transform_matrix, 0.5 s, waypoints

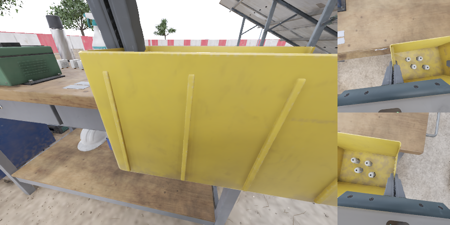R 281 -135 699, 27 2 -96, 1 -100 -2, 2. L 307 95 733, 34 -2 -94, 1 -100 2, 3. Head 11 29. Camera 141 17 776, 86 17 -49, 19 -98 0
right matrix: 0.963 0.011 0.268 0.281 0.005 -1.000 0.021 -0.135 0.269 -0.018 -0.963 0.699; gripper: 0.002
left matrix: 0.942 0.009 0.336 0.307 0.015 -1.000 -0.018 0.095 0.336 0.022 -0.942 0.733; gripper: 0.003
head: 0.191 0.508

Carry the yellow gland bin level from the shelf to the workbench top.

right matrix: 0.964 0.008 0.266 0.281 0.007 -1.000 0.003 -0.136 0.266 -0.001 -0.964 0.726; gripper: 0.000
left matrix: 0.940 0.009 0.340 0.308 0.008 -1.000 0.003 0.096 0.340 0.000 -0.940 0.761; gripper: 0.000
